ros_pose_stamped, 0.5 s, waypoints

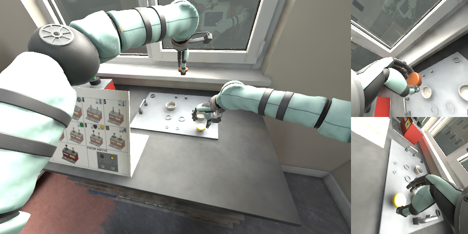R 612 23 63, 0 1 -100, 57 82 0, 52, tips 13 7 105, 20 71 106, 5 71 105. L 722 121 247, 0 -1 -100, -95 -31 0, 29, tips 11 -18 104, 22 -60 105, 3 -59 105. Base. Head 13 31. Camera 191 20 482, 70 19 -68, 22 -97 -5
right_pose: {position: {x: 0.6115, y: 0.0228, z: 0.0625}, orientation: {x: -0.296, y: -0.955, z: -0.002, w: 0.003}}
right_gripper: {position: 0.0518}
right_thumb: {thumb_x: 0.0125, thumb_y: 0.0070, thumb_z: 0.1046}
right_index: {index_x: 0.0199, index_y: 0.0714, index_z: 0.1056}
right_middle: {middle_x: 0.0051, middle_y: 0.0714, middle_z: 0.1052}
left_pose: {position: {x: 0.7218, y: 0.1214, z: 0.2471}, orientation: {x: 0.810, y: -0.586, z: 0.003, w: 0.003}}
left_gripper: {position: 0.0289}
left_thumb: {thumb_x: 0.0113, thumb_y: -0.0180, thumb_z: 0.1043}
left_index: {index_x: 0.0221, index_y: -0.0599, index_z: 0.1053}
left_middle: {middle_x: 0.0034, middle_y: -0.0592, middle_z: 0.1050}
base: {forward: 0.0000, left: 0.0000, turn_left: 0.000}
head: {pan: 0.228, tilt: 0.549}

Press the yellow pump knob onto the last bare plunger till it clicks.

right_pose: {position: {x: 0.6106, y: 0.0220, z: 0.0364}, orientation: {x: -0.296, y: -0.955, z: -0.002, w: 0.003}}
right_gripper: {position: 0.0462}
right_thumb: {thumb_x: 0.0125, thumb_y: 0.0110, thumb_z: 0.1046}
right_index: {index_x: 0.0199, index_y: 0.0684, index_z: 0.1056}
right_middle: {middle_x: 0.0051, middle_y: 0.0674, middle_z: 0.1052}
left_pose: {position: {x: 0.7219, y: 0.1213, z: 0.2471}, orientation: {x: 0.810, y: -0.586, z: 0.003, w: 0.002}}
left_gripper: {position: 0.0144}
left_thumb: {thumb_x: 0.0183, thumb_y: -0.0580, thumb_z: 0.0853}
left_index: {index_x: 0.0175, index_y: -0.0372, index_z: 0.0969}
left_middle: {middle_x: 0.0044, middle_y: -0.0398, middle_z: 0.0967}
base: {forward: 0.0002, left: 0.0000, turn_left: 0.000}
